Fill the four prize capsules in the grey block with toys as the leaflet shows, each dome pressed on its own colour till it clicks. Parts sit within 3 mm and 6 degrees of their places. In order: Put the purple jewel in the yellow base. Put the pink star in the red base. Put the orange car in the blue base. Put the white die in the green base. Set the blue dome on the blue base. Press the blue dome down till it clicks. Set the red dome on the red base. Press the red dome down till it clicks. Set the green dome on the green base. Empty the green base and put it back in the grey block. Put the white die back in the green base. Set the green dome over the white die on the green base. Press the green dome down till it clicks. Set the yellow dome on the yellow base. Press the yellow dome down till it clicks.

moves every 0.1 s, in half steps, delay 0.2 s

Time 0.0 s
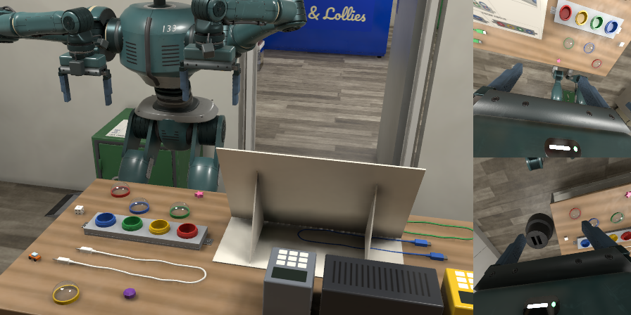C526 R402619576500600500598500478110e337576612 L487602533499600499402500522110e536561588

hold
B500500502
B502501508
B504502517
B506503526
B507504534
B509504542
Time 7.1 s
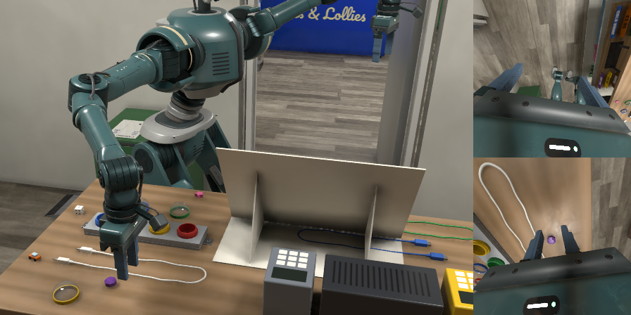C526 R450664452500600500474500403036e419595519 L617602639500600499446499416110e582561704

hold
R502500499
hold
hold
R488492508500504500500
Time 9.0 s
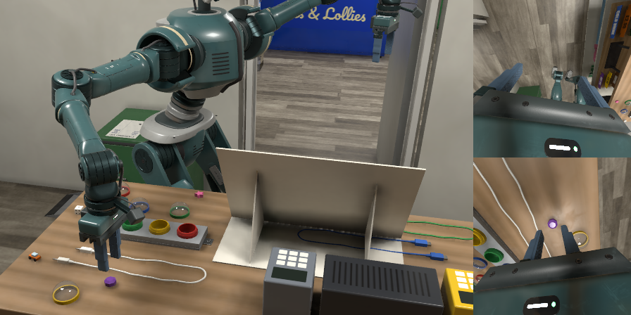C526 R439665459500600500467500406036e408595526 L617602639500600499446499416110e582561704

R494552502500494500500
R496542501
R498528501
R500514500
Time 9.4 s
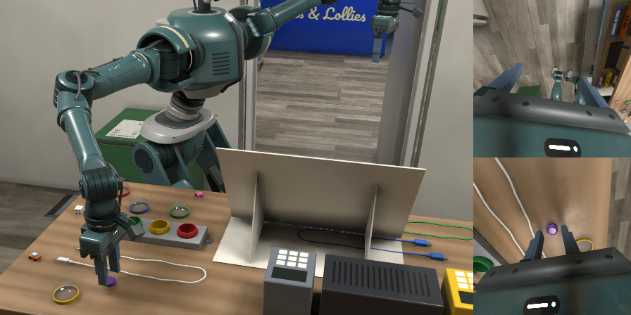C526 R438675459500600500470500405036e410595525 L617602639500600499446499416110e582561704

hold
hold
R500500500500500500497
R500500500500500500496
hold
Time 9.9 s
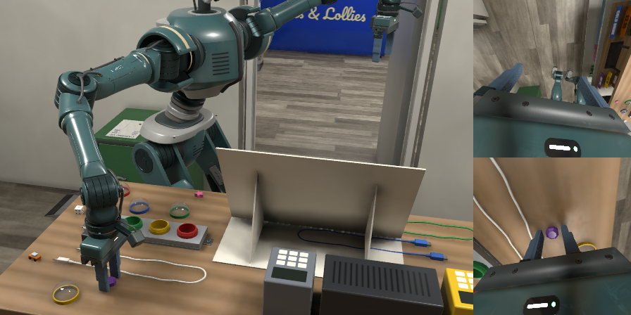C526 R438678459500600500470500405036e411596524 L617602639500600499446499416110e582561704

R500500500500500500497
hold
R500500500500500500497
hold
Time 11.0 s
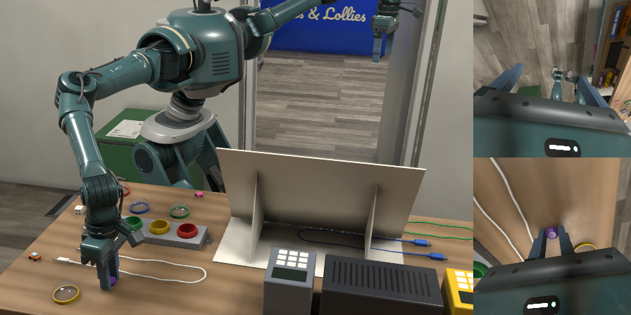C526 R438678459500600500470500405024e411596524 L617602639500600499446499416110e582561704

R518440540500510500500e454500533 Le500498500
R534440573500518500500
R546458601499524498500
R549480616500528500500
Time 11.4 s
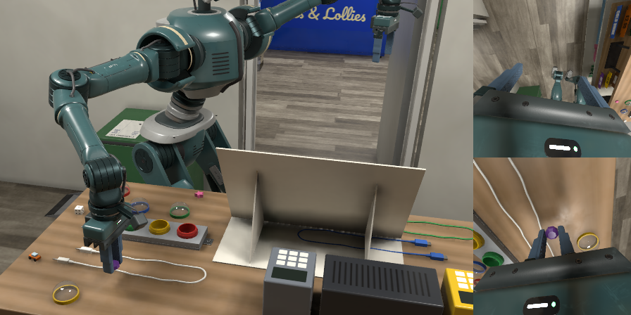C526 R440669465500600500466500406024e406595527 L617602639500600499446500416110e582561704

R551494622500528500500e463500538
R550500618502524499500e471502531
R545506605502518499500e482502521
R535510583502512499500e489500512
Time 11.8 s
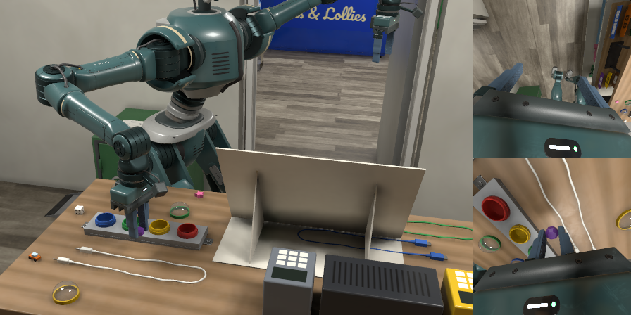C526 R450664489500600499448499414024e395595537 L617602639500600499446499416110e582561704

R527514558
R514514535
R508510518
hold
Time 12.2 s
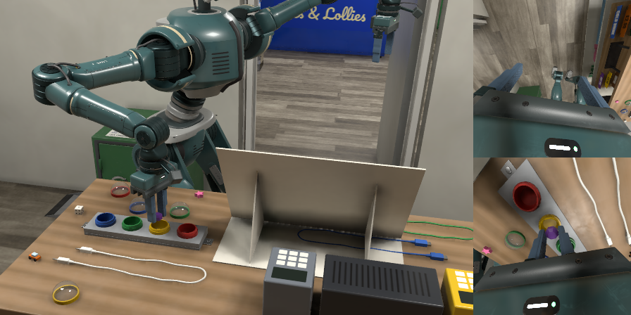C526 R457666505500600499442500418024e392595540 L617602639500600499446499416110e582561704

hold
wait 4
R499506496
R497514491
R497516492
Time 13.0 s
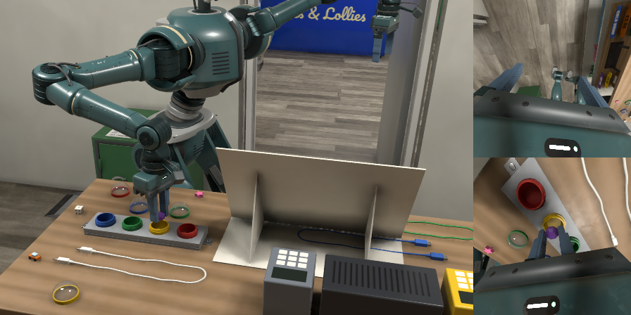C526 R458667506500600500442500418024e392595540 L617602639500600499446499416110e582561704

R501514496
R500508500
R500504500500500500516
hold
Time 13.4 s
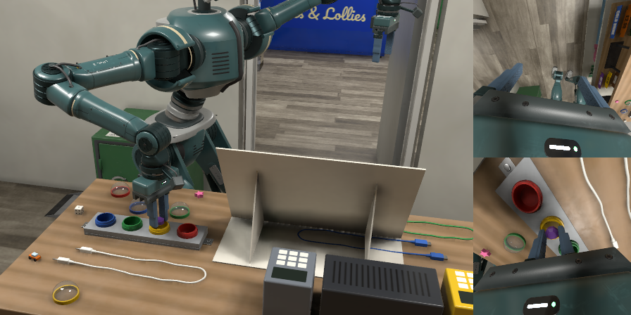C526 R457670505500600500442500418024e393595539 L617602639500600499446499416110e582561704

hold
hold
R500496500
R500484500
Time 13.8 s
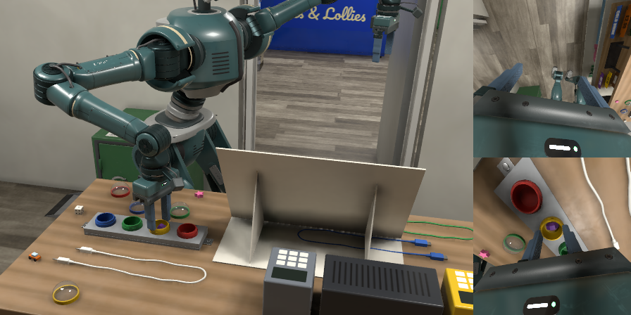C526 R457671505500600500442500418040e393595539 L617602639500600499446499416110e582561704

R500472500
R500468500
R500472500
R500484500
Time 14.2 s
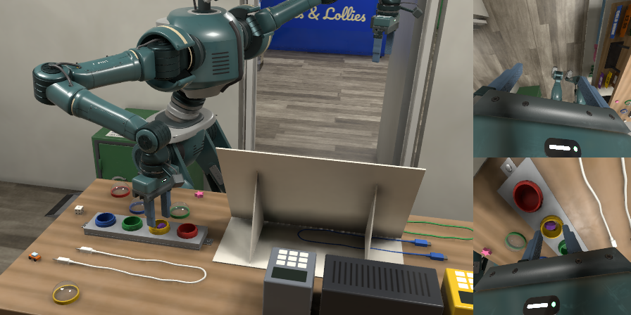C526 R457667505500600500442500418040e393595540 L617602639500600499446499416110e582561704

hold
hold
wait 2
R502514499500500500460
R506526498
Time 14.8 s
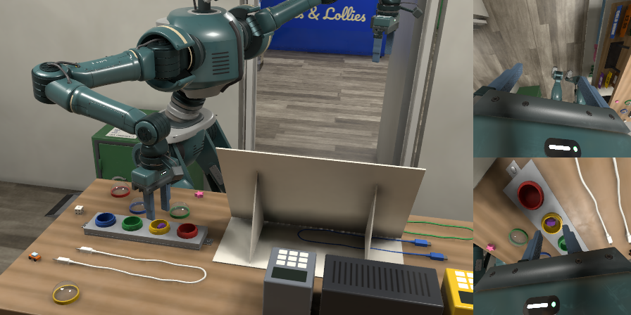C526 R457664505500600500442500418040e392595540 L617602639500600499446499416110e582561704

R506528498
R504524501e508504493
R503520501e505506496
R500518500e503504497
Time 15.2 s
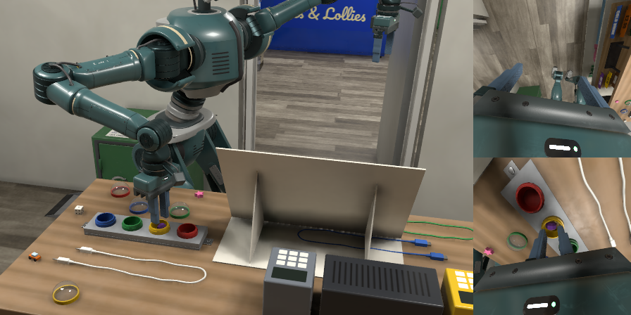C526 R458668504500600500442500418018e393594539 L617602639500600499446499416110e582561704

R500514500
R498518501
R498520501
hold
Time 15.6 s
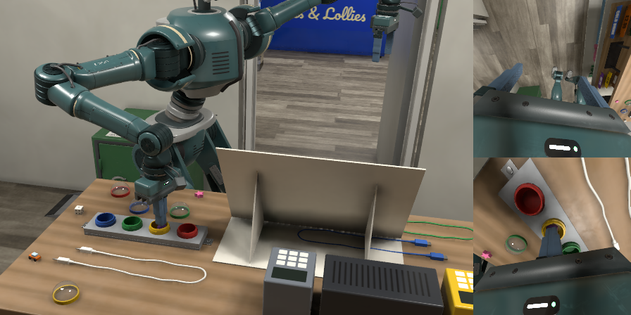C526 R459670505501600500442500418000e394595538 L617602639500600499446499416110e582561704

R496520499501490502500
R494520500501480502500
R492520501503474501500
R490520501503474501500
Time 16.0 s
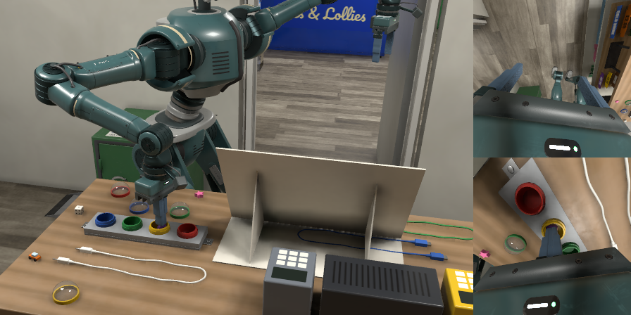C526 R459670505500600499446499416000e394595538 L617602639500600499446499416110e582561704

R488520502503472501500
R487520505503474503500
R487520505503484503500
R489518504
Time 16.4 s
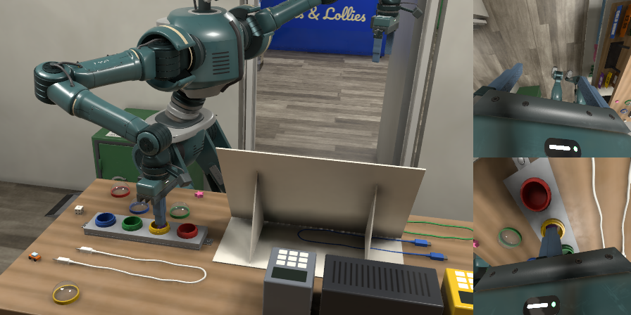C526 R458670505502600499463500407000e393594539 L617602639500600499446499416110e582561704

R489508504
R491494503
R494478502e498506505
R500464500e494506506
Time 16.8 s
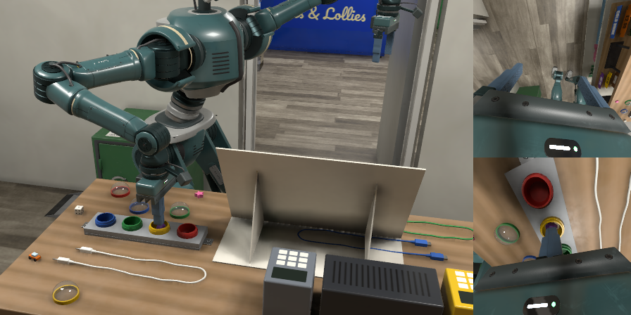C526 R457670505501600500467500405000e393594539 L617602639500600499446499416110e582561704

R500466500e496504506
R500476500
R500488500
hold
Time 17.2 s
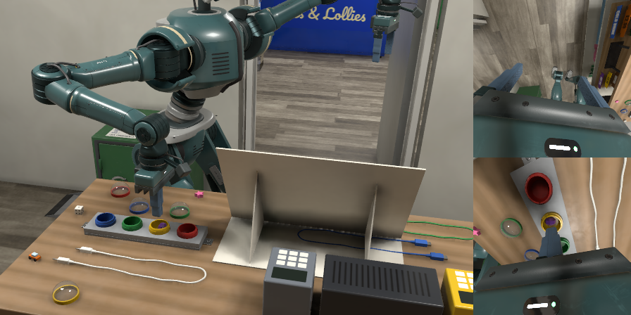C526 R457664505500600500467500405000e392595541 L617602639500600499446499416110e581561704

hold
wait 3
R502516499
R506530500
R508534499
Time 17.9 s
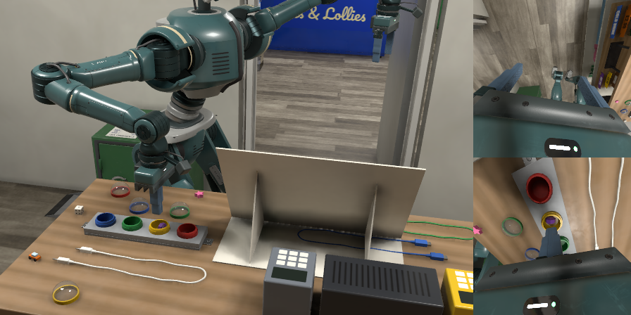C526 R457663505500600500467500405000e391595541 L617602639500600499446499416110e581561704

R506528498
R504522499
R502520499
R500516500
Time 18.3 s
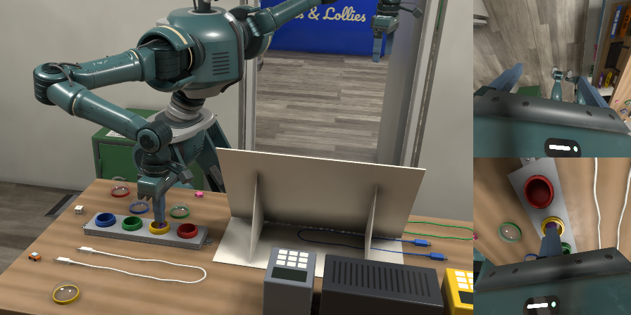C526 R458669505500600500467500406000e393595539 L617602639500600499446499416110e581561704

R498518501
R499520498
R497520499
R495520498501496502500
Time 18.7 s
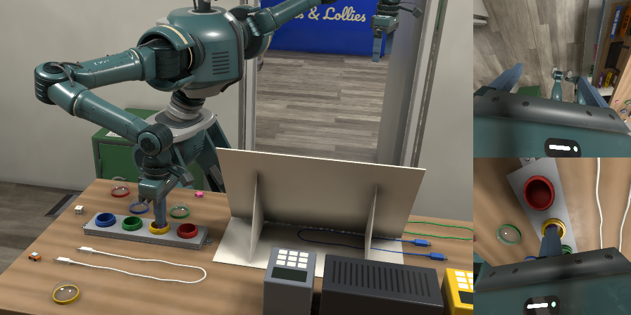C526 R458670505500600500467500405000e394594538 L617602639500600499446499416110e581561704

R491520499
R489520500501494502500
R488520502
R488520502503496501500
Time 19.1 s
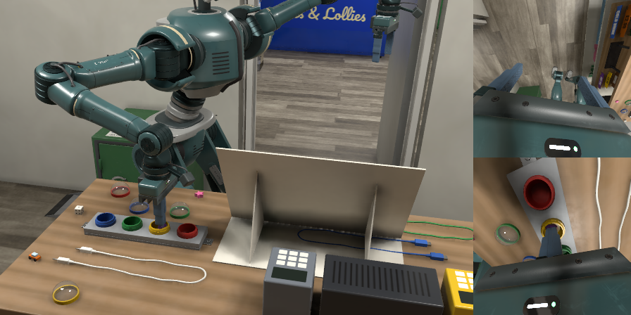C526 R458670505500600500469500405000e394594538 L617602639500600499446499416110e582561704

R491518503
R491508503
R491494505
R495478504
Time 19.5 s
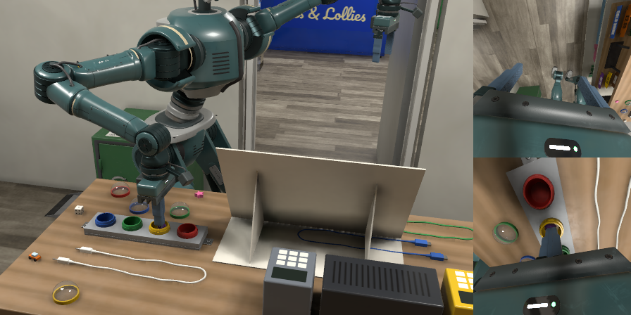C526 R458670504502600499472500404000e393594539 L617602639500600499446499416110e582561704

R500464500e494506508
R500464500
R500476500
R500490500
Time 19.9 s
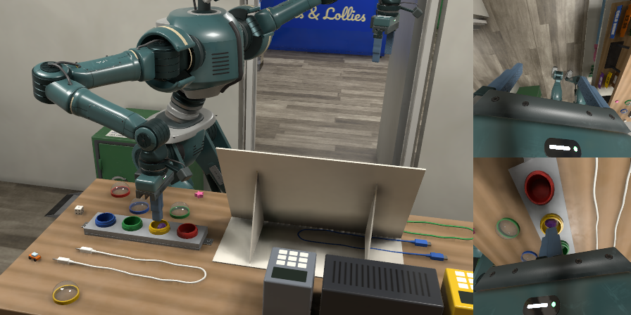C526 R457666505500600500472500404000e392595540 L617602639500600499446499416110e581561704

R500496500
hold
hold
hold
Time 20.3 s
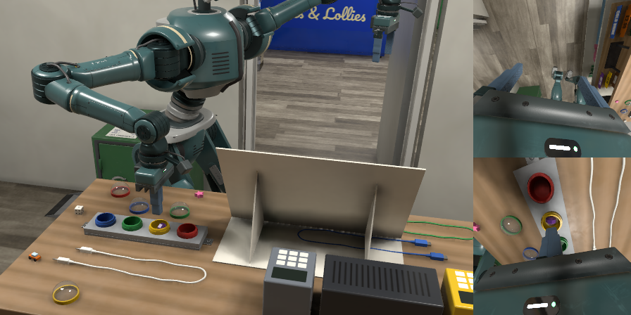C526 R457663505500600500472500404000e392595541 L617602639500600499446499416110e581561704

hold
R504516499
R506530498
R508534497
R506530500
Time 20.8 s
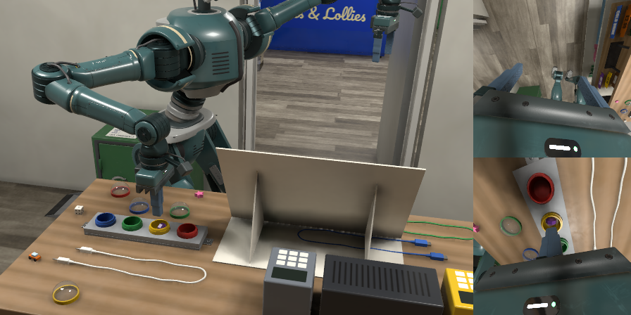C526 R457665505500600500472500404000e392595540 L617602639500600499446499416110e582561704

R503522501
R500518500
R500516500
R500518500
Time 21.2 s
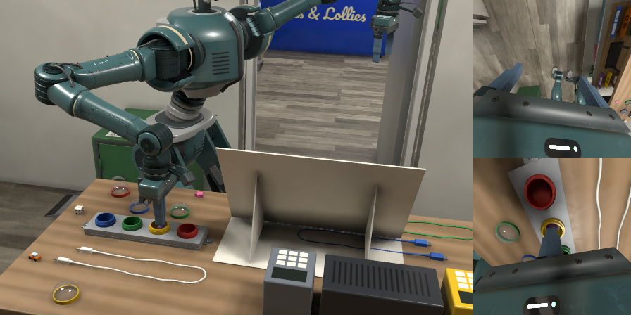C526 R458670505500600500472500404000e394594538 L617602639500600499446499416110e582561704

R500520500
hold
R496520501500502500500
R492520501500504500500
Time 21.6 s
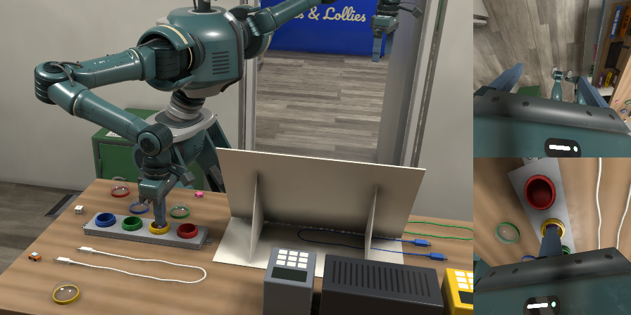C526 R458670505500600500472500404000e394594538 L617602639500600499446499416110e582561704

R490520501503504501500
R488520502503504503500
hold
R489518504
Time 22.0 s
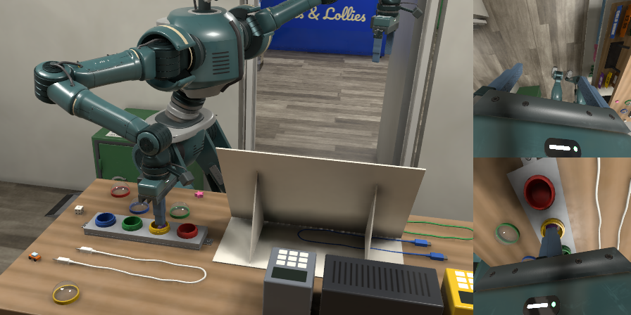C526 R458670505501600499470500405000e393594539 L617602639500600499446499416110e582561704

R491508503
R491494503
R494478502e493506509
R498464501
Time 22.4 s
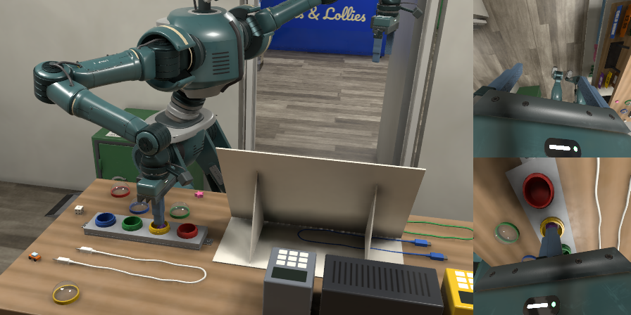C526 R457670505501600500469500405000e393594539 L617602639500600499446499416110e582561704

R500466500
R500476500
R500488500
hold
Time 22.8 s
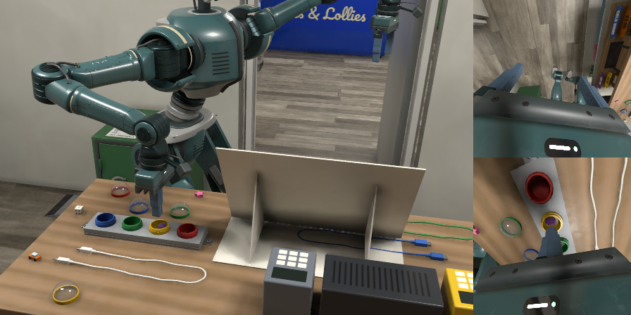C526 R457664505500600500469500405000e392595541 L617602639500600499446499416110e581561704

R500500500
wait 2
R509514497500518500500
R517526494500534500500
R518528492500534500500
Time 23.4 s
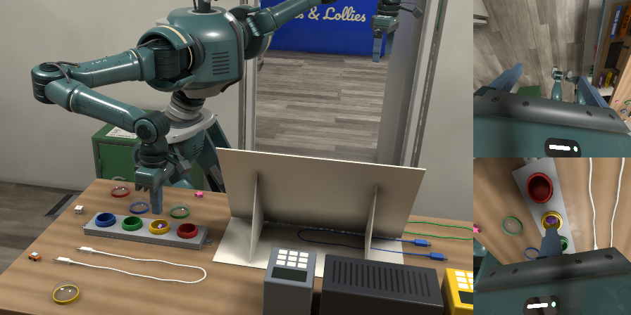C526 R457663505500600500469500405000e392595541 L617602639500600499446499416110e582561704

R513524493500528500500
R508524497499516498500
R502522499
R500514500
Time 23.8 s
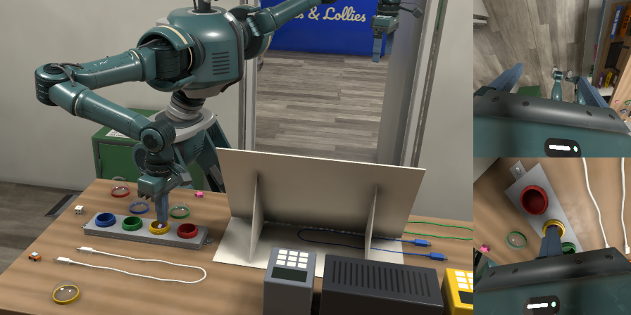C526 R460668504500600501448500414000e395594537 L617602639500600499446499416110e582561704

hold
R495506504500500500500
R489506506
R486506509
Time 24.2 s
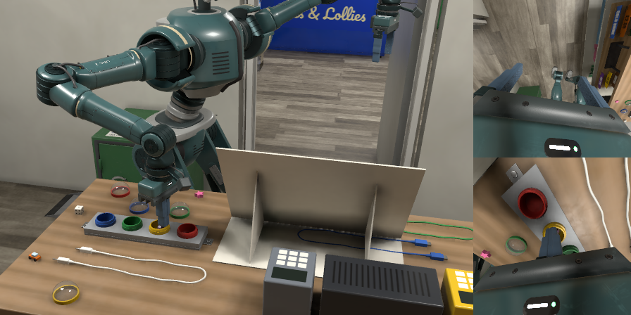C526 R460670504500600500446500416000e396594536 L617602639500600499446499416110e582561704

R484506510
R484506510e490506514
R486506509
R487504507
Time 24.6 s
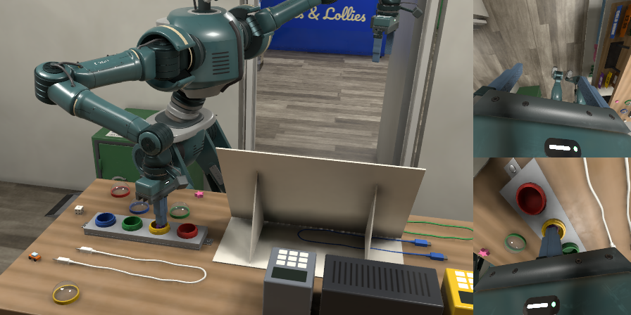C526 R458670505501600500446500416000e394594538 L617602639500600499446499416110e582561704

R487500507
R495482504
R503466497
R510462492
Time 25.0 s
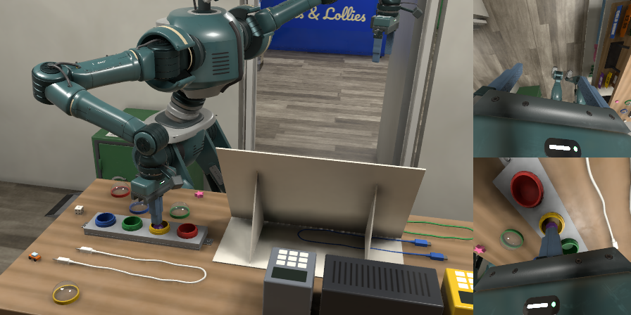C526 R456670506500600500446500416000e391595541 L617602639500600499446499416110e582561704

R513470489
R510482492
hold
hold
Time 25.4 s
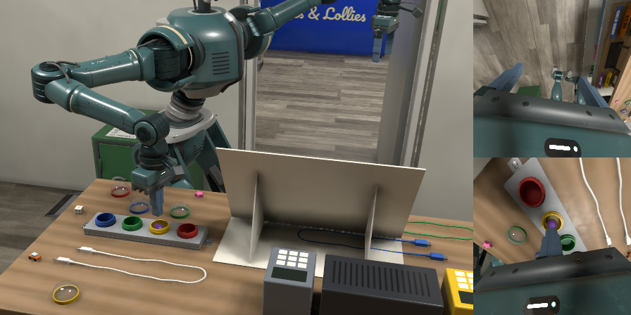C526 R457664505500600500446500416000e392594541 L617602639500600499446499416110e581561704

hold
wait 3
R500516500
R498530501
R496532501
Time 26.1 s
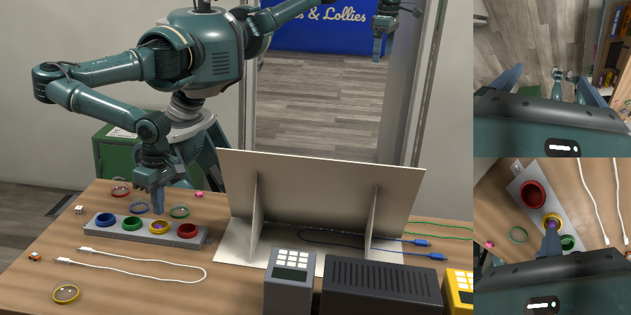C526 R458663505500600500446500416000e392594540 L617602639500600499446499416110e581561704

R496528501
R498524501
R500518500
R500516500e504504499
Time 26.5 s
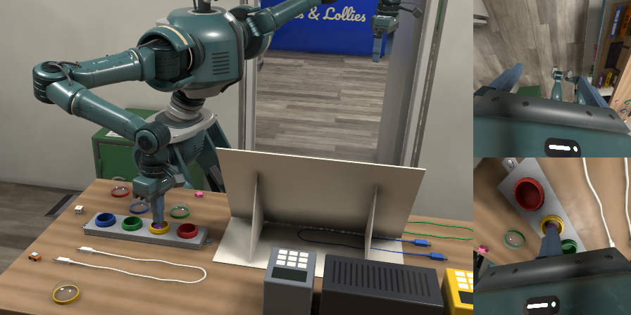C526 R457670505500600500446500416000e393594539 L617602639500600499446499416110e582561704

R500512500e504508499
hold
R500502500500498500500
R502502499500492500500
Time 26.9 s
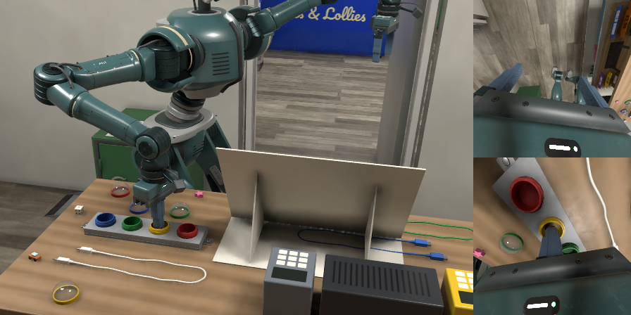C526 R457672505500600500446500416000e393595539 L617602639500600499446499416110e581561704

R503502497500484500500
R504502494500480500500
R504502494500480500500
R503502497500480500500
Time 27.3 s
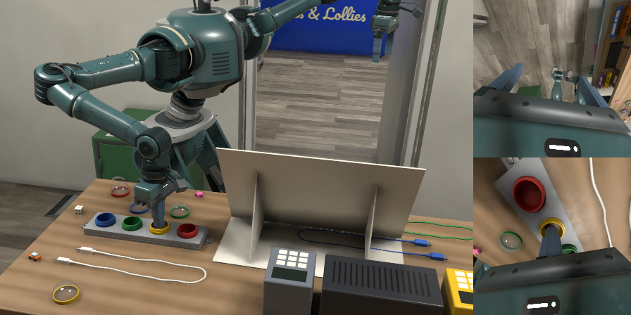C526 R457672505500600500453500412000e394595538 L617602639500600499446499416110e581561704

R503502497500480500500
hold
R501500497500496500500
R499490498
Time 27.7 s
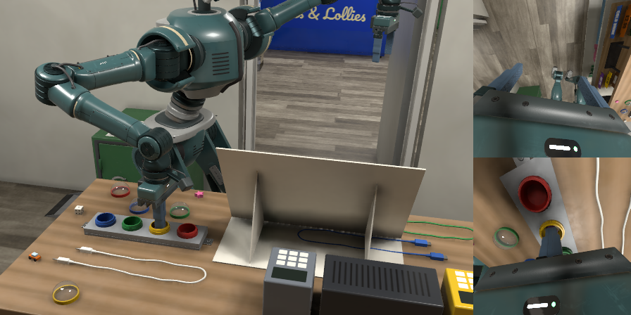C526 R458672504500600500466500406000e394594538 L617602639500600499446499416110e581561704

R500476500
R500464500
R500462500
R500468500
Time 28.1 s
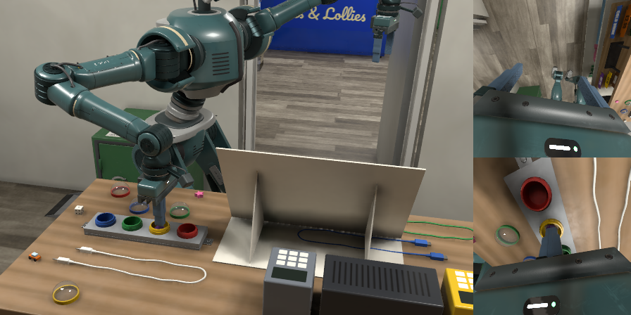C526 R458669504500600500466500406000e394594538 L617602639500600499446499416110e581561704

R500476500
R500488500
hold
hold
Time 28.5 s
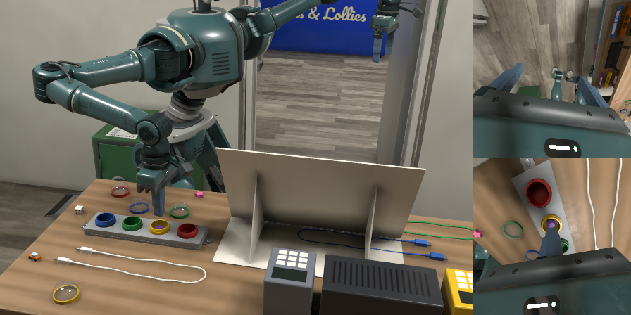C526 R458663504500600500466500406000e393594539 L617602639500600499446499416110e581561704

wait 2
B496499497
B485497487
B470495472
B456493457
B447492449
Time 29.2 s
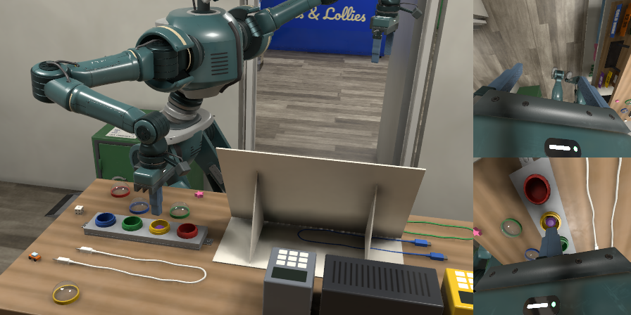C526 R455663505500600500465500406000e389594541 L615603638500600499445499416110e580561703

B443492446
B446492449
B455493457
B469495470
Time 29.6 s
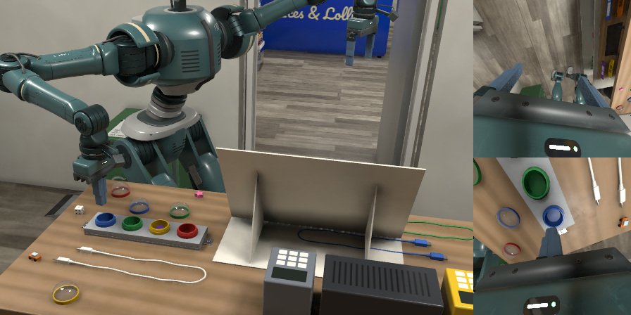C526 R415663518500600500452500412000e357594563 L593602627500600499434500425110e568561697

B484498484
hold
hold
hold
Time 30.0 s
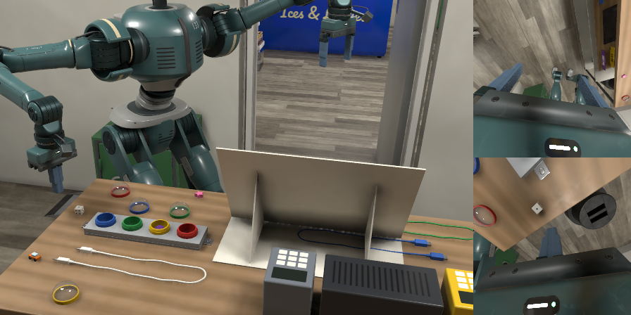C526 R390663530501600500444500417000e335594581 L577602622500600499427500432110e559561693

hold
hold
hold
R518500505500502500537
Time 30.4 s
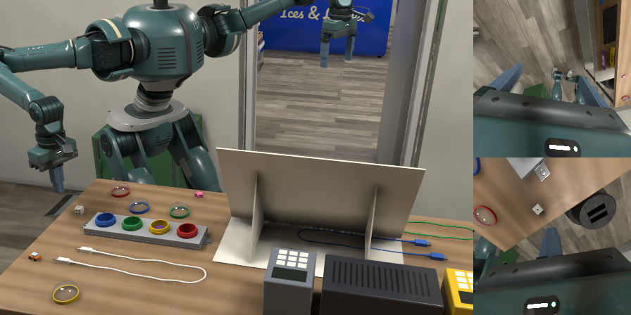C526 R391663530500600500444500417000e336594580 L578602621500600499427499431110e560561693

R540500510500506500500
R570500516500514500500
R594500522500524500500
R610502525500532500500
